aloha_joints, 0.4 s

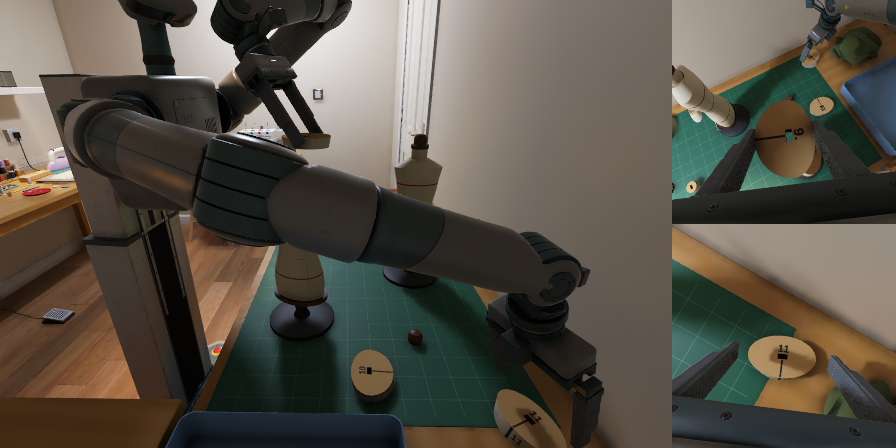R joints 89 37 -113 55 -73 53 -12, 818 -378 72, 26 13 -96, 45 -89 0, 128. L joints 128 2 -85 125 -88 85 111, 416 -114 428, 54 -13 -83, -25 -97 0, 78. Torso joints 698. Base. Camera 563 -780 528, -13 91 -40, 99 13 -2
[2.228, 0.038, -1.480, 2.175, -1.528, 1.490, 1.934, 0.61, 1.548, 0.638, -1.971, 0.962, -1.280, 0.931, -0.214, 1.00, 0.698, 0.000, 0.000, 0.000]

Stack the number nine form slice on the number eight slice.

[2.245, -0.055, -1.465, 2.145, -1.522, 1.492, 1.999, 0.53, 1.549, 0.636, -1.973, 0.965, -1.284, 0.930, -0.209, 1.00, 0.698, 0.000, 0.000, 0.000]
